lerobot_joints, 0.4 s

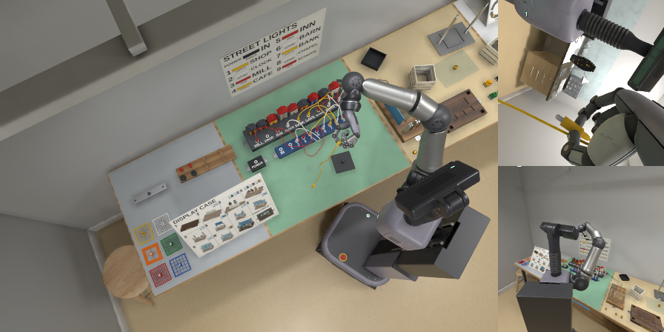R joints 161 26 30 73 38 -103 -156, 390 -34 548, 20 86 -46, -97 23 0, 1, tips 16 28 91, 17 46 92, 6 37 53, -9 37 46. Torso joints 758. Base. Camera 331 388 1687, 22 -17 -96, -82 -56 -9
{"j1.pos": 161.4, "j2.pos": 26.2, "j3.pos": 29.6, "j4.pos": 73.3, "j5.pos": 37.8, "j6.pos": -102.8, "j7.pos": -156.3, "grip.pos": 1, "thumb_x.pos": 16.2, "thumb_y.pos": 27.9, "thumb_z.pos": 90.6, "index_x.pos": 17.3, "index_y.pos": 45.9, "index_z.pos": 91.8, "middle_x.pos": 5.7, "middle_y.pos": 37.5, "middle_z.pos": 52.6, "ring_x.pos": -8.9, "ring_y.pos": 37.0, "ring_z.pos": 46.2, "t1.pos": 757.8, "forward.pos": 0.0, "left.pos": 0.0, "turn_left.pos": 0.0}

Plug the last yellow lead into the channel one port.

{"j1.pos": 161.4, "j2.pos": 26.2, "j3.pos": 29.6, "j4.pos": 73.3, "j5.pos": 37.8, "j6.pos": -102.8, "j7.pos": -156.3, "grip.pos": 1, "thumb_x.pos": 17.7, "thumb_y.pos": 38.6, "thumb_z.pos": 85.4, "index_x.pos": 17.5, "index_y.pos": 35.5, "index_z.pos": 85.0, "middle_x.pos": 5.7, "middle_y.pos": 37.5, "middle_z.pos": 52.7, "ring_x.pos": -8.8, "ring_y.pos": 37.0, "ring_z.pos": 46.1, "t1.pos": 757.8, "forward.pos": 0.0, "left.pos": 0.0, "turn_left.pos": 0.0}
